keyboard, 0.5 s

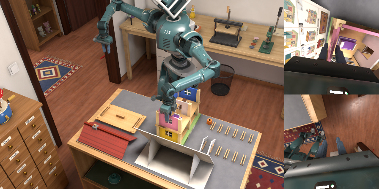R -337 1133 1847, 0 100 0, -87 0 50, 30. L 73 1189 1178, -1 100 0, 49 0 87, 24. Base. Camera 1419, -4 65 76, 100 6 0

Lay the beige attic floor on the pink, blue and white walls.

L> d1 r35 w1
